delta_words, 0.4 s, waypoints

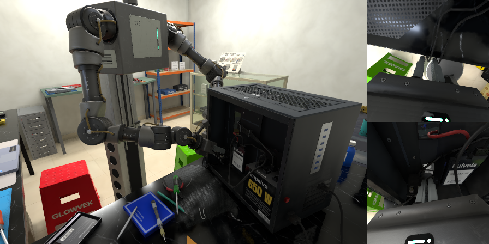R 155 408 718, 84 48 27, 41 -20 -89, 4. L 155 547 963, 7 99 -8, -77 0 -63, 18. Base. Camera 1321, -1 36 93, 100 2 0

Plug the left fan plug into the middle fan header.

R right 1 down 4 away 5 close 4 L up 1 near 1 cw 1 tipleft 1 B500500500
